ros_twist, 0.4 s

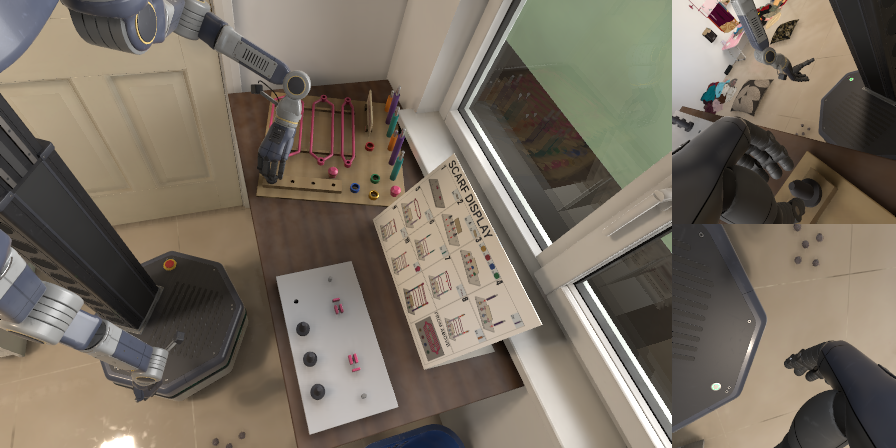R 66 -224 464, -81 12 -58, 50 -38 -78, 96, tips 15 -12 123, 21 106 124, 4 106 125, -13 107 122, -28 104 102. L 299 322 817, 0 -1 -100, 21 98 -1, 28, tips 15 -25 125, 21 -69 125, 3 -68 126, -13 -69 121, -28 -71 110. Base. Camera 524 -324 1656, -1 53 -85, 97 21 12

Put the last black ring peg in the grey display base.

right_twist: {linear: {x: 0.000, y: 0.000, z: 0.000}, angular: {x: 0.00, y: 0.00, z: 0.00}}
right_gripper: {position: 0.096}
right_thumb: {thumb_x: 0.000, thumb_y: 0.000, thumb_z: 0.000}
right_index: {index_x: 0.000, index_y: 0.000, index_z: 0.000}
right_middle: {middle_x: 0.000, middle_y: 0.000, middle_z: 0.000}
right_ring: {ring_x: 0.000, ring_y: 0.000, ring_z: 0.000}
right_little: {little_x: 0.000, little_y: 0.000, little_z: 0.000}
left_twist: {linear: {x: 0.000, y: 0.000, z: -0.065}, angular: {x: 0.00, y: 0.00, z: 0.00}}
left_gripper: {position: 0.028}
left_thumb: {thumb_x: 0.000, thumb_y: 0.000, thumb_z: 0.000}
left_index: {index_x: 0.000, index_y: 0.000, index_z: 0.000}
left_middle: {middle_x: 0.000, middle_y: 0.000, middle_z: 0.000}
left_ring: {ring_x: 0.000, ring_y: 0.000, ring_z: 0.000}
left_little: {little_x: 0.000, little_y: 0.000, little_z: 0.000}
cmd_vel: {linear: {x: 0.000, y: 0.000}, angular: {z: 0.000}}
